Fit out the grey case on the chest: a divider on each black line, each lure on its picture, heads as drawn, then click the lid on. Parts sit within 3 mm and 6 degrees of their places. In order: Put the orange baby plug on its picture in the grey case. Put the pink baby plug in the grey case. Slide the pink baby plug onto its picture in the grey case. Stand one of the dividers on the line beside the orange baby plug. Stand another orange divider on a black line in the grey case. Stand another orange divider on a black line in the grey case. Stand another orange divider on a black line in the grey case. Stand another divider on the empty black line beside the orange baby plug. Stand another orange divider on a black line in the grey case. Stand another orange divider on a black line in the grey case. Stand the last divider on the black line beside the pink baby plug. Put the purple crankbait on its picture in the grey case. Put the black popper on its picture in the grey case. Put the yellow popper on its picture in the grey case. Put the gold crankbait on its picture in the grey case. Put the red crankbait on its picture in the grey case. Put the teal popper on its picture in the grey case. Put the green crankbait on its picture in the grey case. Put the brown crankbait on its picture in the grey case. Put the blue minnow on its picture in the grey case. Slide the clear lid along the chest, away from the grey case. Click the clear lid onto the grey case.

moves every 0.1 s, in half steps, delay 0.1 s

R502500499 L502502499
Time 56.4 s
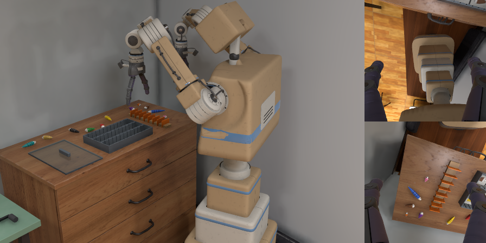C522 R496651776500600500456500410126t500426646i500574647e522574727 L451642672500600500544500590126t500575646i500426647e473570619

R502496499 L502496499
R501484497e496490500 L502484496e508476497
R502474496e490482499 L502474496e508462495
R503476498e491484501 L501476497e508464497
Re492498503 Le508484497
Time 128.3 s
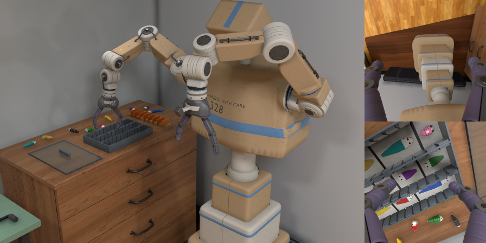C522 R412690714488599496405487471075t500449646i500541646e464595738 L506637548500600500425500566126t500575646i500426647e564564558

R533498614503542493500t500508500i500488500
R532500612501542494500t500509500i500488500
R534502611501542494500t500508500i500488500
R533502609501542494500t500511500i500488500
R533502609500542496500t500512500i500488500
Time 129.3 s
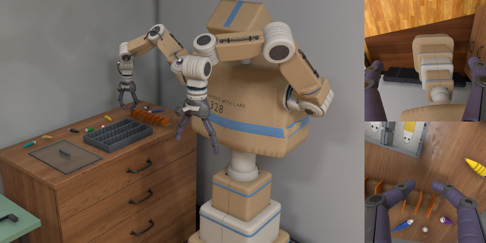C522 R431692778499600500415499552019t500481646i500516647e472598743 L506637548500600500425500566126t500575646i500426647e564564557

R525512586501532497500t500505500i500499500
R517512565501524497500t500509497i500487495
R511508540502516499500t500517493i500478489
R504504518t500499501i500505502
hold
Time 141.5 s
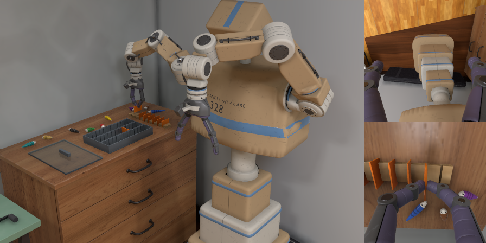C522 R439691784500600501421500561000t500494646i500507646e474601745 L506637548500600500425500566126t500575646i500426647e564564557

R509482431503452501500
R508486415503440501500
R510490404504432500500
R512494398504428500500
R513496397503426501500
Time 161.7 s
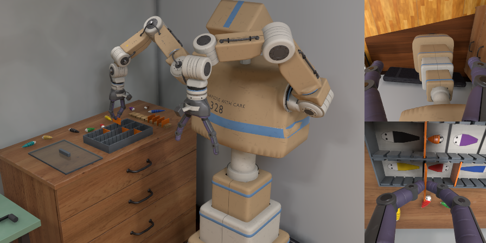C522 R418691737490599504436497423000t500493645i500506646e468587737 L506637548500600500425500566126t500575646i500426647e564564558

R503510501
R503506501
R504504500496500498500
R501506502492500491500
R498508504489500486500
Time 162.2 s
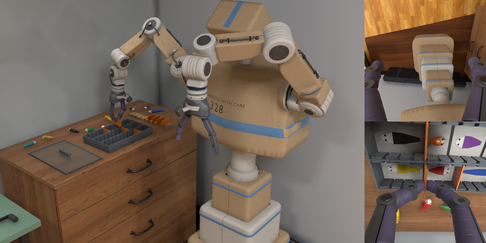C522 R418693737494600502436497423000t500493645i500506646e466589736 L506637548500600500425500566126t500575646i500426647e564564558

R498510504491500489500
R500510500
R503506501
hold
hold
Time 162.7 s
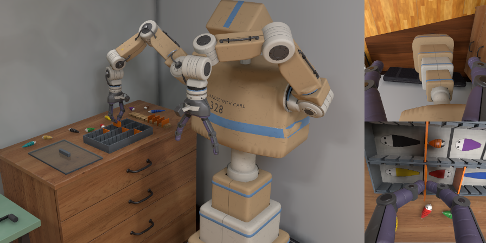C522 R418695737499600498436497423000t500493645i500506646e463591736 L506637548500600500425500566126t500575646i500426647e564564558

R503512501
R502522499
R502524499
R503522501501500502500
R503518501
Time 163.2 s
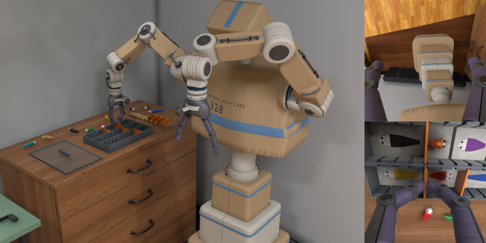C522 R418699738499600498436498423000t500493645i500506646e462594736 L506637548500600500425500566126t500575646i500426647e564564558

R503512501
R503506501
hold
hold
Rt500507497i500488495
R502498499t500501500i500499500
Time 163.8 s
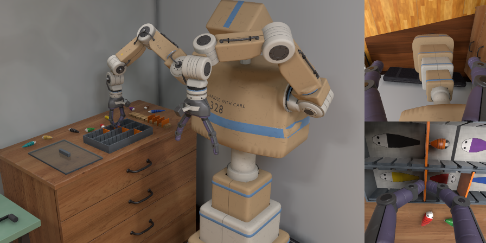C522 R418701738498600498436497423000t500493645i500507646e461595736 L506637548500600500425500566126t500575646i500426647e564564558

R503496501t500498500i500502500
R503496501t500496500i500504500
R503490501t500494499i500506499
R503482501t500494500i500506500
R503472501t500497500
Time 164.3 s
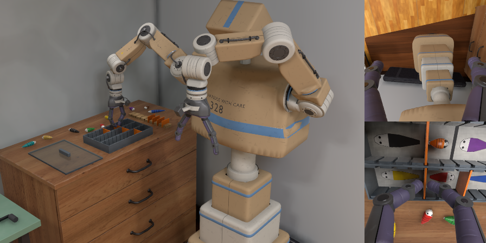C522 R418699738498600498436497423010t500486645i500512646e462593736 L506637548500600500425500566126t500575646i500426647e564564558

R503466501500502500500
R516472511500516500500
R531482523500532500500
R546488535500548500500
R554492544499560498500
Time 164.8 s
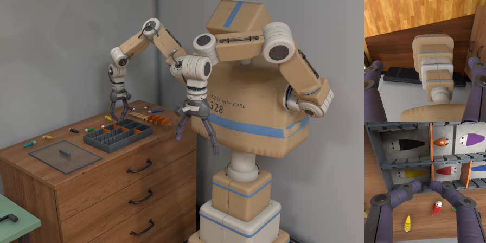C522 R423692742498600499420498440013t500485646i500515646e470588738 L506637548500600500425500566126t500575646i500426647e564564558

R561494549499568498500
R563496552502570499500
R566498553502574499500
R565500551499572498500
R566504553499572498500
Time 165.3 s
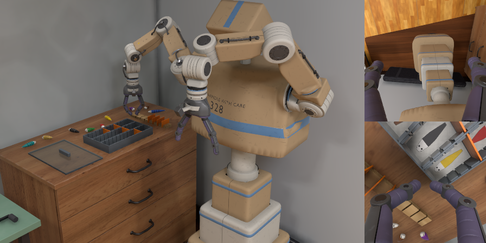C522 R440691756499600500400499503013t500485646i500515646e485588743 L506637548500600500425500566126t500575646i500426647e564564558

R563506552501570497500
R562506551501568497500
R554508544500562500500
R543512534500550500500
R531514523499532498500
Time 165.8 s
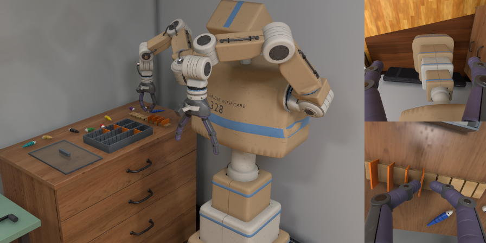C522 R455693769500600500419500559013t500485646i500515646e496592746 L506637548500600500425500566126t500575646i500426647e564564558

R517510513502516499500
hold
R502500499500500500500
hold
hold
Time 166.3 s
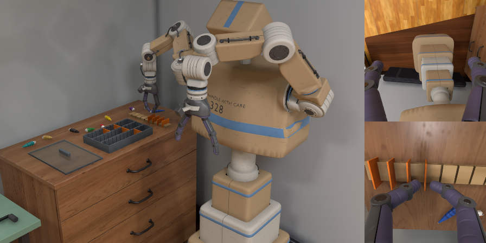C522 R457694770500600500424500565013t500485646i500515646e497593747 L506637548500600500425500566126t500575646i500426647e564564558

R500516500
R500528500
R502528499
R502522499
R502514499500502500500
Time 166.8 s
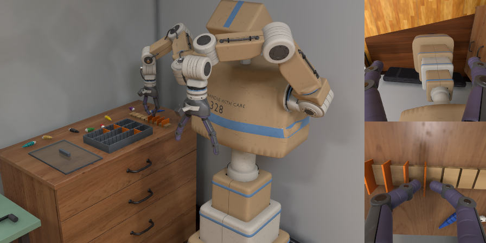C522 R457699770500600500424500564013t500485646i500515646e495597748 L506637548500600500425500566126t500575646i500426647e564564558

R503508501
hold
R502502499
R502502499
hold
Rt500504500i500495500
R502502499
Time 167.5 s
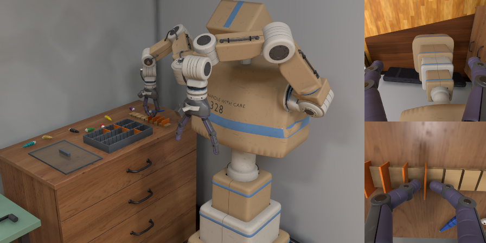C522 R457700770500600500424500565013t500485646i500515646e495598748 L506637548500600500425500566126t500575646i500426647e564564558

R502504499t500504500
Rt500504500i500495500
R503504501t500504500i500495500
Rt500504500i500495500
Rt500502499i500496498
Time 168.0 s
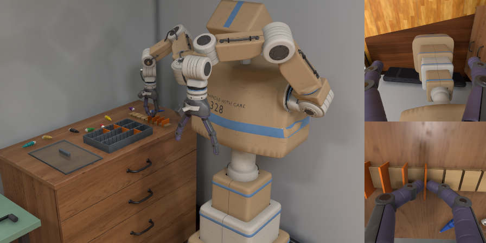C522 R457701770500600500424500565000t500491646i500508647e495598748 L506637548500600500425500566126t500575646i500426647e564564558

Rt500507496i500487493
R502500499t500513493i500479488
R502492499t500515492i500478487
R502482499
R502460499i500479489
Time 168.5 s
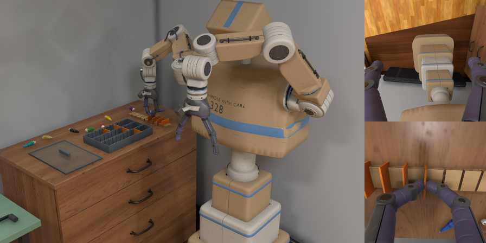C522 R457700770500600500424500565000t500493645i500506646e496597748 L506637548500600500425500566126t500575646i500426647e564564558

R501444497500498500500
R491454482500484500500
R478474464503468501500
R463486445504452500500
R455488432504440500500
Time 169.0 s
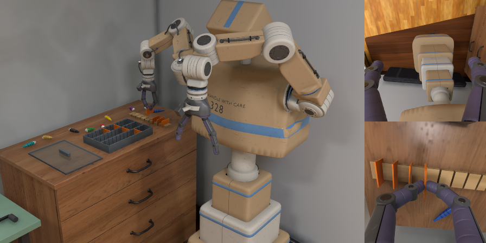C522 R453689765500600502414499552000t500493645i500506646e494588745 L506637548500600500425500566126t500575646i500426647e564564558

R448490421504432500500
R446494418503430501500
R445496416503428501500
R445498416504428502500
R448502417504428502500e456502490
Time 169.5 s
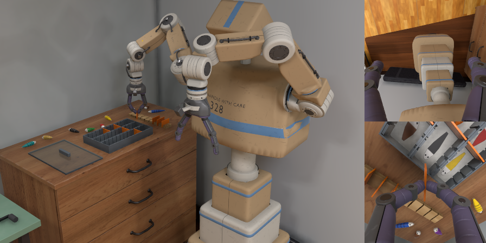C522 R438687744498600506401499489000t500493645i500506646e482584740 L506637548500600500425500566126t500575646i500426647e564564558

R448504417502426503500
R450506425502432503500
R456508431502438503500
R465512444500452504500
R477514463500468504500
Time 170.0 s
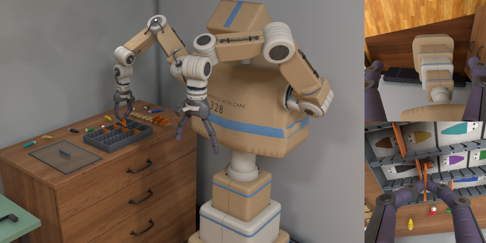C522 R424688723492600505427498432000t500493645i500506646e469587737 L506637548500600500425500566126t500575646i500426647e564564558

R490510480499482503500
R499504494
hold
hold
R503508501
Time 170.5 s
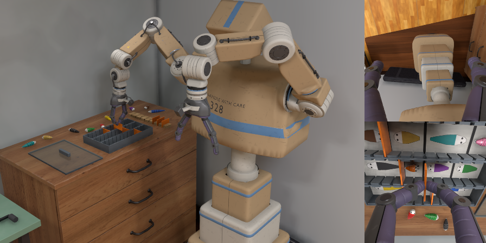C522 R422690719490599504435497424000t500493645i500506646e467588737 L506637548500600500425500566126t500575646i500426647e564564558

R503514501
R501514502
R503510501
R504506500499500498500
R504504500498500497500
